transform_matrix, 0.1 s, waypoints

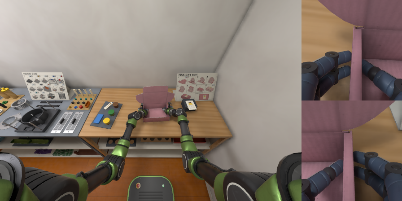R 734 -166 38, 81 1 -59, 9 -99 10, 6, tips 0 -16 145, 12 8 147, -12 6 145. L 714 81 36, 79 9 -61, 7 -100 -6, 6, tips 0 16 144, 12 -8 146, -12 -7 145. Base. Head 0 48. Camera 103 1 839, 67 0 -74, 0 -100 0
right matrix: 0.579 0.090 0.810 0.734 0.137 -0.990 0.012 -0.166 0.804 0.104 -0.586 0.038; gripper: 0.006; thumb: 0.000 -0.016 0.145; index: 0.012 0.008 0.147; middle: -0.012 0.006 0.145
left matrix: 0.611 0.066 0.789 0.714 -0.011 -0.996 0.092 0.081 0.792 -0.065 -0.608 0.036; gripper: 0.006; thumb: 0.000 0.016 0.144; index: 0.012 -0.008 0.146; middle: -0.012 -0.007 0.145
base: 0.000 0.000 0.000
head: 0.001 0.837

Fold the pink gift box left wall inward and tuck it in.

right matrix: 0.524 0.079 0.848 0.732 0.113 -0.993 0.022 -0.165 0.844 0.084 -0.529 0.039; gripper: 0.000; thumb: 0.000 -0.003 0.140; index: 0.012 -0.003 0.142; middle: -0.012 -0.003 0.141
left matrix: 0.554 0.074 0.829 0.713 -0.023 -0.994 0.104 0.080 0.832 -0.077 -0.549 0.037; gripper: 0.001; thumb: 0.000 0.005 0.139; index: 0.012 0.001 0.142; middle: -0.012 0.003 0.141
head: 0.003 0.838
